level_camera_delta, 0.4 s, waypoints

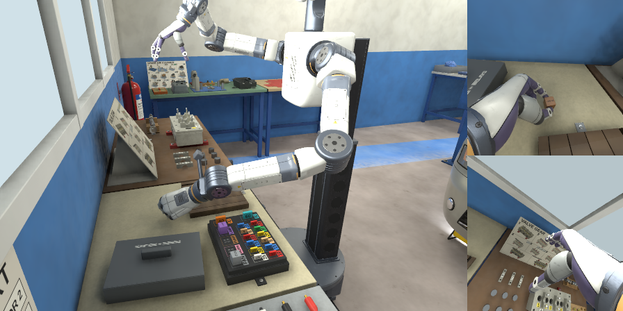R -241 91 1171, 0 100 0, -98 0 -19, 96, tips 15 -12 123, 21 106 124, 4 106 125, -13 107 122, -28 104 102. L -203 511 778, -32 73 60, 88 0 48, 8, tips 16 -31 124, 17 -62 125, 6 -45 62, -10 -43 56, -22 -42 50. Base. Camera 1352, 0 39 92, 100 0 0

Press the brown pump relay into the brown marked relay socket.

R500500500t500500500 L500516499504499502492t503479493i502521492m500501501r500500500l501500500 B500500500
